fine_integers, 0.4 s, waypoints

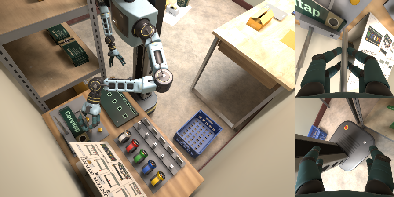R 63 -168 591, 6 61 -79, 63 -64 -45, 112, tips 19 -66 131, 19 66 131, -19 66 131, -19 -66 131. L 562 440 1008, 56 43 -71, -61 79 0, 8, tips 19 11 130, 19 -13 131, -19 -6 128, -19 5 128. Base. Camera 589 856 1880, -36 -39 -85, -82 57 9
6265,-16782,59111,-23827,-8135,-3507,11170,1856,-6598,13110,1857,6592,13112,-1857,6589,13114,-1857,-6588,13114,56156,43967,100842,-7703,22516,3122,784,1863,1144,13001,1857,-1260,13070,-1857,-555,12781,-1857,469,12803,0,0,0

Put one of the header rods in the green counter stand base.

6302,-16785,59108,-23838,-8148,-3518,11170,1857,-6583,13117,1857,6567,13123,-1857,6567,13123,-1857,-6567,13123,43138,44140,99202,-13149,20420,5427,0,1858,-624,12108,1857,1635,11371,-1857,1544,11482,-1857,-1625,11502,-6,-5,0
